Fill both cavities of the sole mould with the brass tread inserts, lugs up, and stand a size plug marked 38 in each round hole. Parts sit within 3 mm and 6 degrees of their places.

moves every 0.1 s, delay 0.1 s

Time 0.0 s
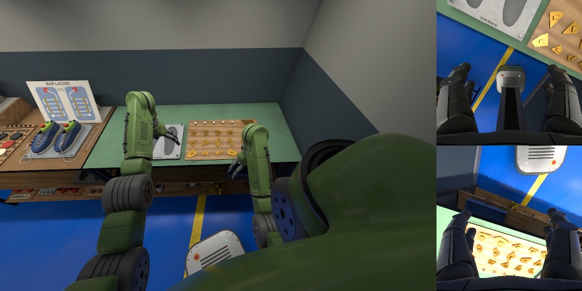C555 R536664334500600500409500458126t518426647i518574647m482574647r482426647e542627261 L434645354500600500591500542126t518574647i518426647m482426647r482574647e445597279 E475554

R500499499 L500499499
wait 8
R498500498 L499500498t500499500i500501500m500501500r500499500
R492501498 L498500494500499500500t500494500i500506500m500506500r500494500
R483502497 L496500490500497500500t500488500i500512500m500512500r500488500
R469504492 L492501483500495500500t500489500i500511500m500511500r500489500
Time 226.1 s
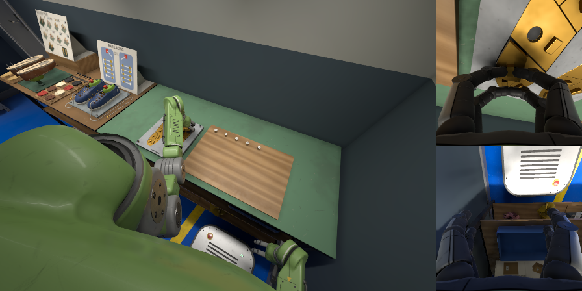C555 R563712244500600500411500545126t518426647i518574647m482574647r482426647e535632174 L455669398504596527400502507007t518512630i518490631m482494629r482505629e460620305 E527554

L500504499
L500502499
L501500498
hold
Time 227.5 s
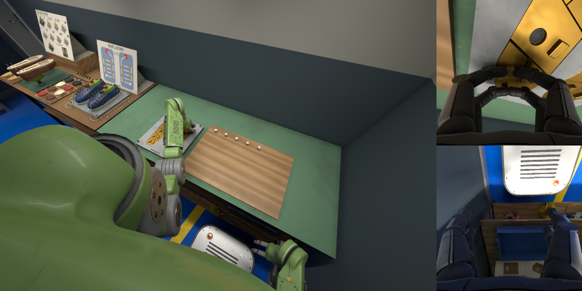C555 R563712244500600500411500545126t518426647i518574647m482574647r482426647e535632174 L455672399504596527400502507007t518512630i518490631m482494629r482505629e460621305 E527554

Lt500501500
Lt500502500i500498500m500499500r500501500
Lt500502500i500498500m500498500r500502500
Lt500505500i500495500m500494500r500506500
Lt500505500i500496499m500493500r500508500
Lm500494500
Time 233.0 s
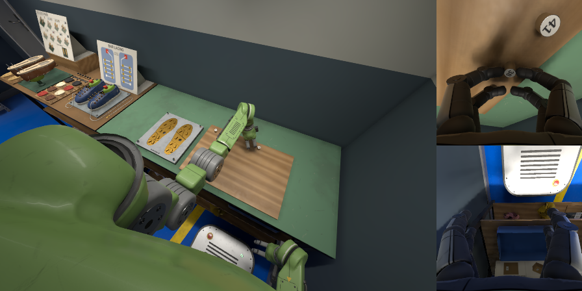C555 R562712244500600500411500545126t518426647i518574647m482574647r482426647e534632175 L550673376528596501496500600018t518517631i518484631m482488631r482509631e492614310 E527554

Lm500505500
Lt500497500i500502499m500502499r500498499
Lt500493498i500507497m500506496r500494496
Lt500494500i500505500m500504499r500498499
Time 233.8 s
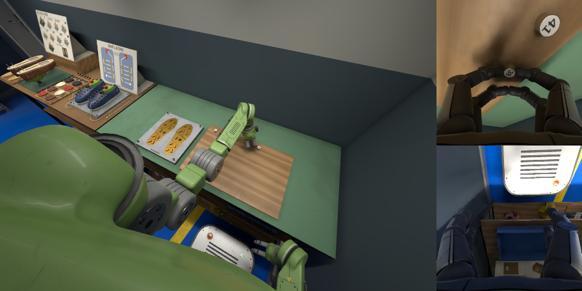C555 R562712244500600500411500545126t518426647i518574647m482574647r482426647e534632174 L550673376528596501496500600013t518514630i518485630m482493631r482505630e492614310 E527554

Lt500492496i500512494m500512493r500488493
hold
hold
L499493500
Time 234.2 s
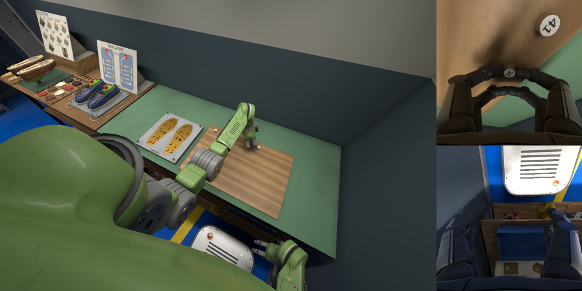C555 R562712244500600500411500545126t518426647i518574647m482574647r482426647e534632174 L550673376528596501496500600013t518514630i518486630m482493631r482505630e492614310 E527554

L498486500
L493479500
L485476500
Re499500500 L472482501e487494497
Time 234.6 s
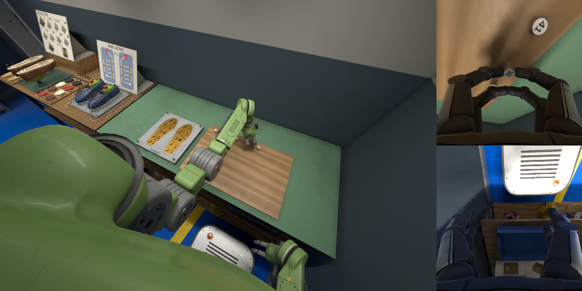C555 R562712244500600500411500545126t518426647i518574647m482574647r482426647e534632174 L548667376528596502496499600013t518514630i518486630m482493631r482505631e492613309 E527554

L459490502
L446496503
L439499504
L436500504499501501500
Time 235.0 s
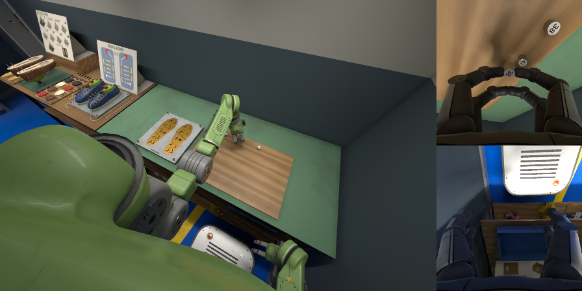C555 R562712244500600500411500545126t518426647i518574647m482574647r482426647e534632174 L529663378528596502496499600013t518514630i518486630m482493631r482505631e483613307 E527554

L434500504
L434500503500501501500
L435500503
L435499504500501500500
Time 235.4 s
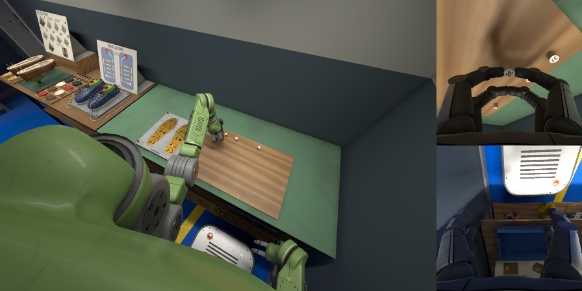C555 R563712244500600500411500545126t518426647i518574647m482574647r482426647e534632175 L505663379528596501497499600013t518514630i518486630m482493631r482505631e472614303 E527554

L435499504
L435500503499501501500
L436500504
Re500500500 L441500504e479489508
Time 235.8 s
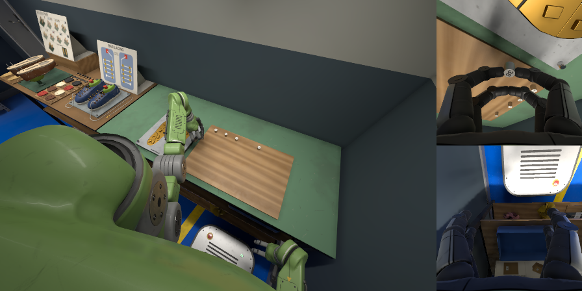C555 R563712244500600500411500545126t518426647i518574647m482574647r482426647e534632175 L477663381529596501498500600013t518514630i518486630m482493631r482505631e462612304 E527554

L449501502
L461504501
L474509501501501501500
L487510500
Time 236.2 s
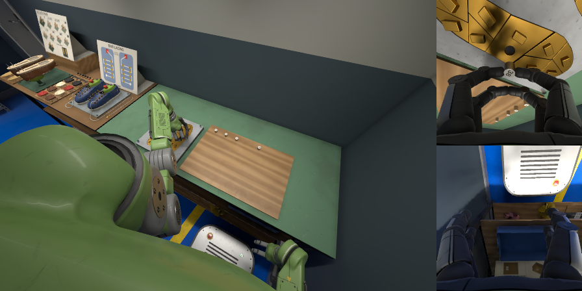C555 R563712244500600500411500545126t518426647i518574647m482574647r482426647e535632175 L453665383528596500499500600013t518514630i518486630m482493631r482505631e454609307 E527554

L496510499
L500506499
hold
hold
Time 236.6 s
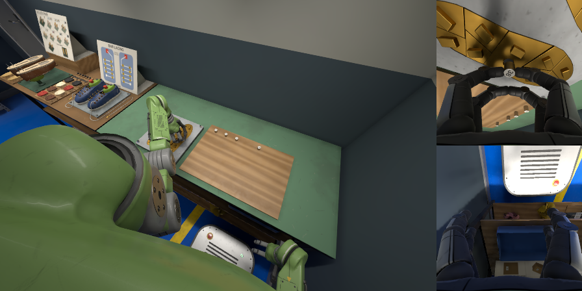C555 R563712244500600500411500545126t518426647i518574647m482574647r482426647e535632174 L451669383528596501499500600013t518514630i518486630m482493631r482505631e453610308 E527554

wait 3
L501498499
hold
L501499499
hold
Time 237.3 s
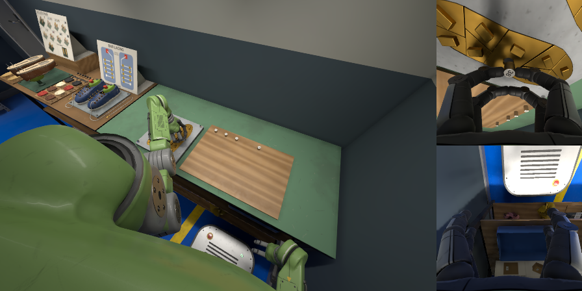C555 R563712244500600500411500545126t518426647i518574647m482574647r482426647e535632175 L451668383528596501499499600013t518514630i518486630m482493631r482505631e453610308 E527554

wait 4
L500501498499501501500
L500503498
L501502499499501501500
L501501499
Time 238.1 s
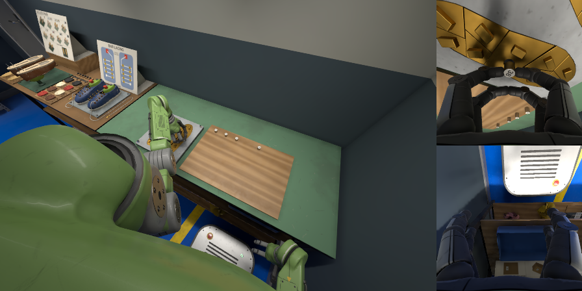C555 R563712244500600500411500545126t518426647i518574647m482574647r482426647e535632175 L451669382527596499500501600013t518514630i518486630m482493631r482505631e453610308 E527554

L500503499
L500505499
L500503499
hold
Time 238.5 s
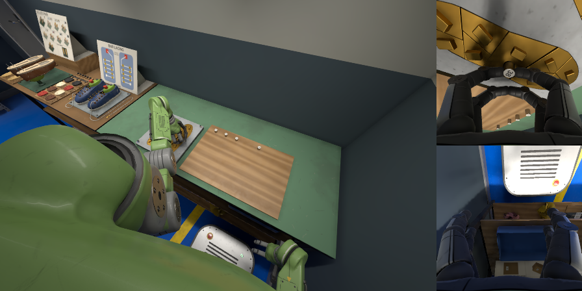C555 R563712244500600500411500545126t518426647i518574647m482574647r482426647e535632175 L451671383526596499501501600013t518514630i518485630m482493631r482505631e453611309 E527554

hold
hold
hold
L500500499
L500502499
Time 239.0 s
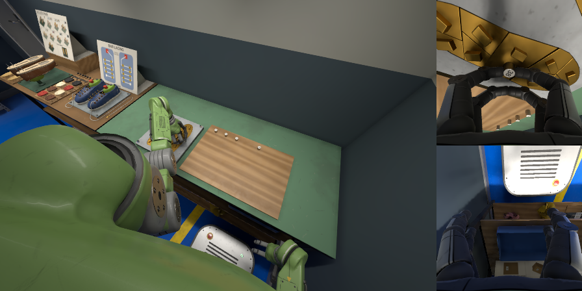C555 R563712244500600500411500545126t518426647i518574647m482574647r482426647e535632174 L451671382526596499501501600013t518514630i518485630m482493631r482505631e453611308 E527554

L501502499
L501501499t500494498i500510496m500510495r500491495
Lt500498499i500504498m500503498r500497498
L500500499t500501500i500499500m500499500r500501500
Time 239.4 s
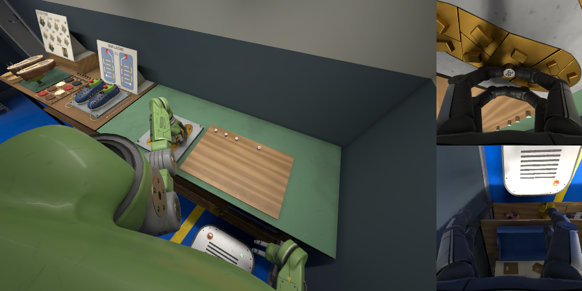C555 R563712244500600500411500545126t518426647i518574647m482574647r482426647e535632175 L451672382526596499501501600013t518514630i518485630m482493631r482505631e453611308 E527554

Lt500502500
Lt500502500i500498500m500498500r500502500
Lt500503500i500498500m500498500r500502500
Lt500506500i500494500m500493500r500507500
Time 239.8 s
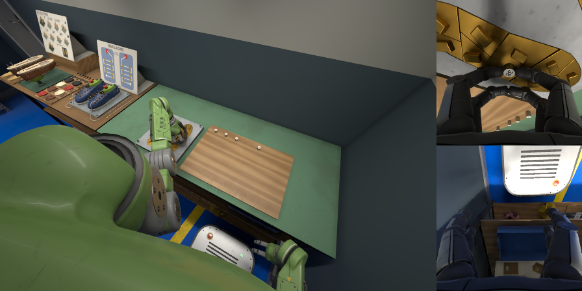C555 R563712244500600500411500545126t518426647i518574647m482574647r482426647e535632175 L451672382526596499501501600016t518516630i518484630m482492631r482506631e453611308 E527554

Lt500507500i500492500m500490499r500512499
Lt500506501i500492501r500510500
Lt500504502i500494501m500495500
hold
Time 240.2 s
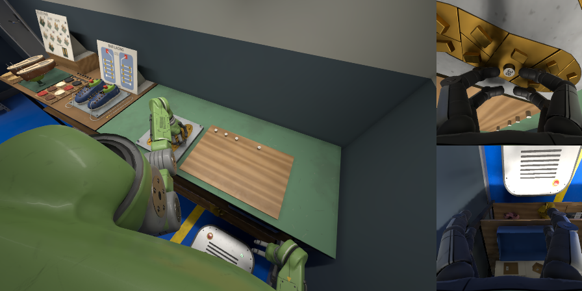C555 R563712244500600500411500545126t518426647i518574647m482574647r482426647e535632175 L451672382526596499501501600027t518521630i518478630m482484631r482515630e453611308 E527554

L501495499
L503489500t500503501i500497500m500498500r500502500
L510483501500500501500t500499500i500501500
L519482502500501502500t500496499i500504500
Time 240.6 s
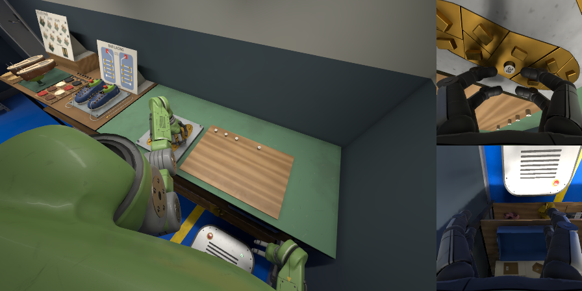C555 R563712244500600500411500545126t518426647i518574647m482574647r482426647e535632175 L452670382526596499501501600035t518525631i518474631m482481631r482519631e454611308 E527554

L533488503500502503500i500506500
L545496505500503504500
L555500506501503505500
L560500507501503505500
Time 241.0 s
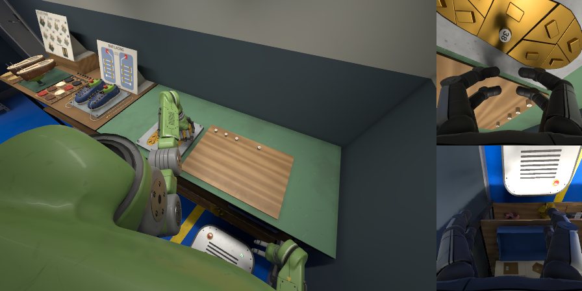C555 R563712244500600500411500545126t518426647i518574647m482574647r482426647e535632175 L465666384522598498503501600027t518521631i518478631m482479631r482520631e460610309 E527554

L563500508501503505500
L563499508501503505500
L561500507501504505500
L560500507501504505500
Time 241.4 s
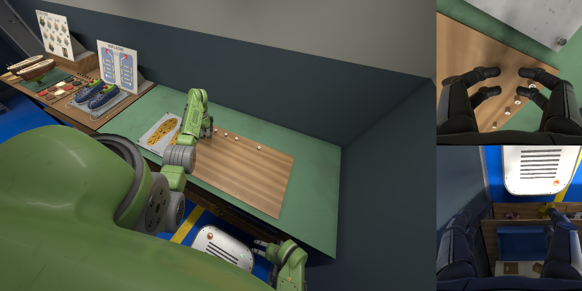C555 R563712244500600500411500545126t518426647i518574647m482574647r482426647e535632174 L491666388513599498508501600026t518521631i518479631m482479631r482520631e472609313 E527554

L553499506502503504500
L543499504502502503500
L530499502501501502500e517491508
L518499501501501501500e511493505
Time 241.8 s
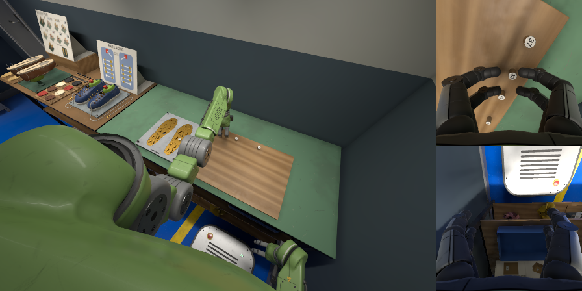C555 R562712244500600500411500545126t518426647i518574647m482574647r482426647e534632174 L514666391506600499512500599026t518521631i518479631m482479631r482520631e484606319 E527554

L507499501e504497502
hold
L499499499
hold
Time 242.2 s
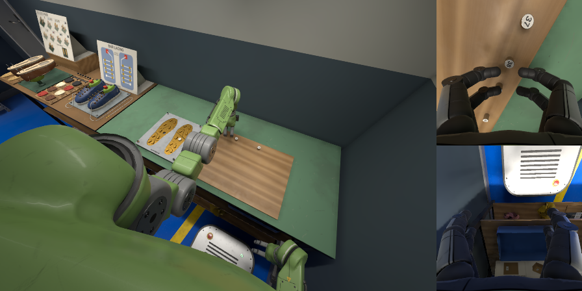C555 R562712244500600500411500545126t518426647i518574647m482574647r482426647e534632174 L519667392505600499513500599026t518521631i518479631m482479631r482520631e487604320 E527554

hold
hold
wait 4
L499499500
hold
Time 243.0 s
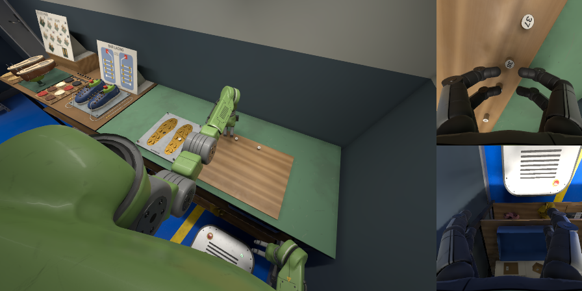C555 R562712244500600500411500545126t518426647i518574647m482574647r482426647e534632174 L519667391505600500513500599026t518521631i518479631m482479631r482520631e487604320 E527554

L499500499
hold
hold
L500502499
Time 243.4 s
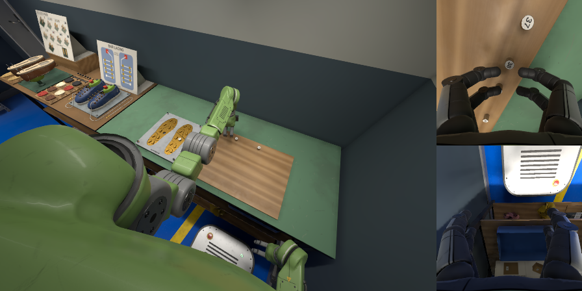C555 R562712244500600500411500545126t518426647i518574647m482574647r482426647e534632174 L518667391505600500513500599026t518521631i518479631m482479631r482520631e487604320 E527554

L500507499
L500512499
L500516499t500499500i500503500m500503500r500497500
L500514499t500496500i500505500m500505500r500495500
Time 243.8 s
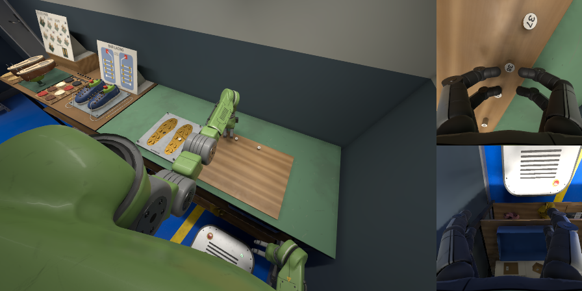C555 R562712244500600500411500545126t518426647i518574647m482574647r482426647e534632174 L519671391505600499513500599026t518521631i518479631m482479631r482520631e487605320 E527554

L500509499i500505500m500505500r500495500
Lt500496500i500505500m500505500r500495500
Lt500497500i500505500m500505500r500495500
Lt500499500i500501500m500505500r500495500
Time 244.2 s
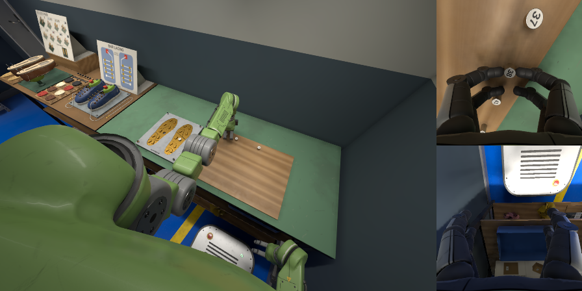C555 R562712244500600500411500545126t518426647i518574647m482574647r482426647e534632174 L519675391505600500513500599016t518516631i518485631m482485631r482514631e487607320 E527554

Lt500502500m500505500r500495500
Lm500505500r500495500
Lm500505500r500495500
Lm500505500r500495500
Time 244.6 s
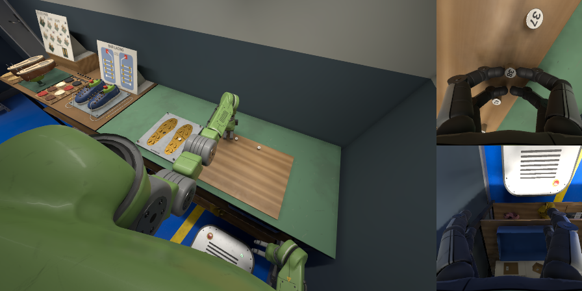C555 R562712244500600500411500545126t518426647i518574647m482574647r482426647e534632174 L519675391505600500513500599017t518518631i518485631m482491631r482508631e487607320 E527554

Lt500496499i500504498m500503498r500497498
Lt500492497i500509496m500506495r500493495
Lt500490495i500513493m500510492r500489492
Lm500510494
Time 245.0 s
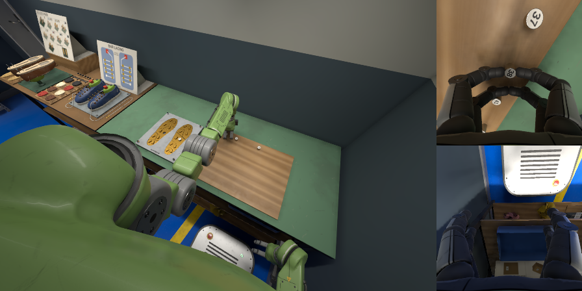C555 R562712244500600500411500545126t518426647i518574647m482574647r482426647e534632174 L519675391505600500513500599013t518515631i518486630m482494630r482506630e487607320 E527554

Lt500491496i500513494
Lm500510495
L499493499t500492496
L498487499
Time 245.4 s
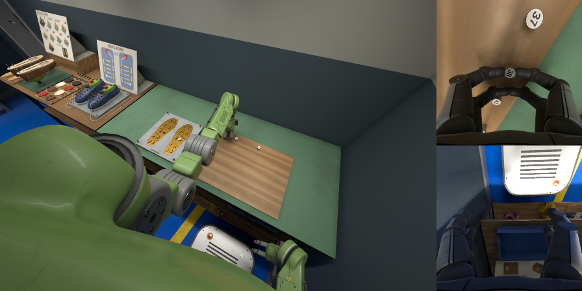C555 R562712244500600500411500545126t518426647i518574647m482574647r482426647e534632174 L519674391505600500513500599013t518515631i518486631m482494629r482505630e487607320 E527554

L493480500
L486476500
L474481500
L461490501
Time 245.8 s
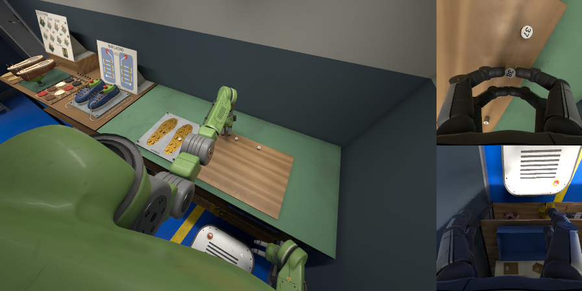C555 R562712244500600500411500545126t518426647i518574647m482574647r482426647e534632174 L514666392505600500513499599013t518515631i518486631m482494629r482505630e485605319 E527554

L449497501
L442499502499501500500
L440500502
L439499502
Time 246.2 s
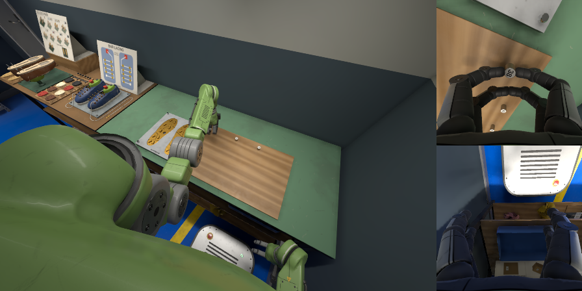C555 R562712244500600500411500545126t518426647i518574647m482574647r482426647e534632174 L495664392506600500514500599012t518515631i518486631m482494629r482505630e476606317 E527554

Re500501500 L438500501500501501500e475495499
L439499502
L439499502
L439499502
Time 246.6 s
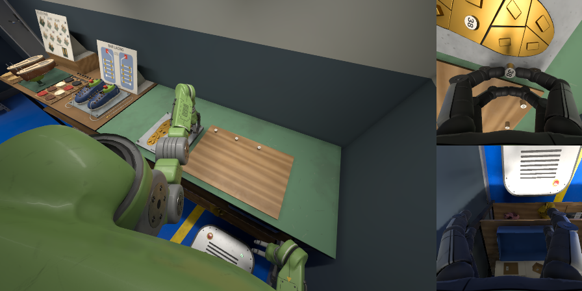C555 R563712244500600500411500545126t518426647i518574647m482574647r482426647e534632174 L465664394506600499515500599012t518515631i518486631m482494629r482505630e464604317 E527554

L439499502500501501500
L440498502
L445499501
L452500501
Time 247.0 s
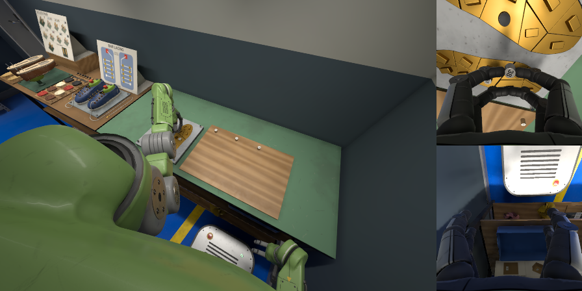C555 R563712244500600500411500545126t518426647i518574647m482574647r482426647e535632174 L438664395505600499516500599012t518515631i518486631m482494629r482505630e453602320 E527554

L464503500
L476507500
L489510499
Re499500500 L497509499e499510500
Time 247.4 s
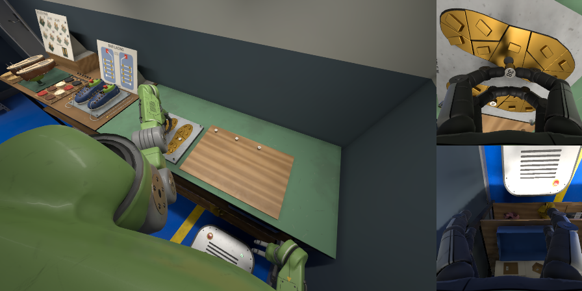C555 R563712244500600500411500545126t518426647i518574647m482574647r482426647e535632174 L424667396505600499516500599012t518515631i518486631m482494629r482505630e446600323 E527554

hold
L501500499
hold
hold
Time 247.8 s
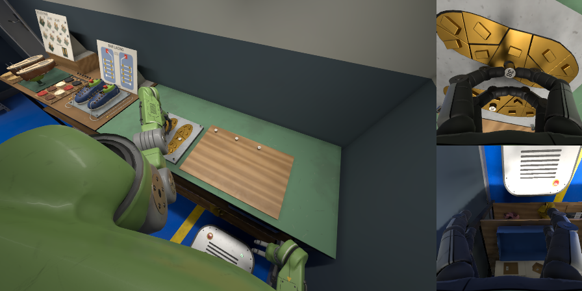C555 R563712244500600500411500545126t518426647i518574647m482574647r482426647e535632174 L424669395505600499516500599012t518515631i518486631m482494629r482505630e445602323 E527554

hold
L500499499
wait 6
L501498499
hold
hold
L501499498
hold
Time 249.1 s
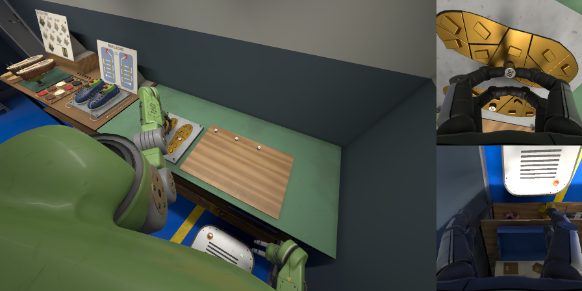C555 R563712244500600500411500545126t518426647i518574647m482574647r482426647e535632174 L424669396505600499516500599012t518515631i518486631m482494629r482505630e445602323 E527554

hold
hold
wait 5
L500501499498499501500
L500502499496497501500t500493496i500513492
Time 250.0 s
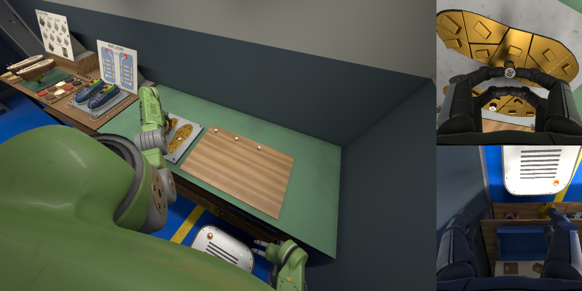C555 R563712244500600500411500545126t518426647i518574647m482574647r482426647e535632174 L424669395505600499516500599012t518515631i518486631m482494629r482505630e445603323 E527554

L500501499
L500501499
L500503498
L501503499
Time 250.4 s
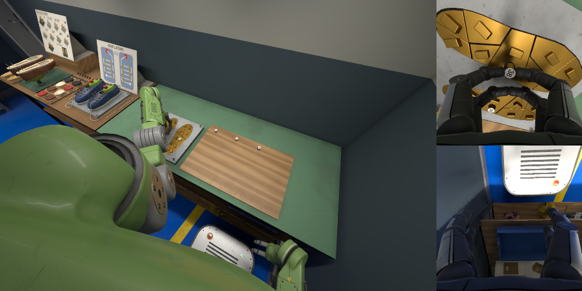C555 R563712244500600500411500545126t518426647i518574647m482574647r482426647e535632174 L424671395504600496513504599013t518515631i518487630m482494629r482505630e445601325 E527554

L501502499
L500500499
hold
hold
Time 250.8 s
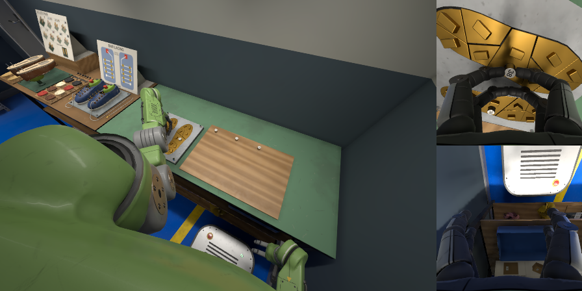C555 R563712244500600500411500545126t518426647i518574647m482574647r482426647e535632174 L424672395504600496513504599013t518515631i518487630m482494629r482505630e445602325 E527554

hold
L501500499
L501502499
L500502499
L500501499t500494498i500510495m500508496r500492496
